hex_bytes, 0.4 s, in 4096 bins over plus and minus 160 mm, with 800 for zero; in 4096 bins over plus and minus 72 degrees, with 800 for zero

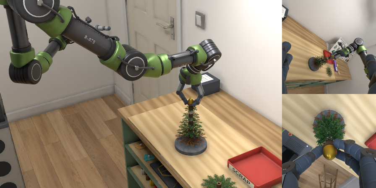R 155 774 1343, 1 100 0, 95 -1 -33, 17, tips 0 -18 145, 12 16 146, -12 17 146. L -184 578 1625, 96 22 -15, 8 -77 -63, 126, tips 0 75 145, 12 -74 147, -12 -74 147. Base. Camera 1005, -3 48 88, 100 6 0

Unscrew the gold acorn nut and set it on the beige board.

80B80E8017FF801A70D0980078182080086D816800857811800800800800800800000800800800800800800800800800800800800
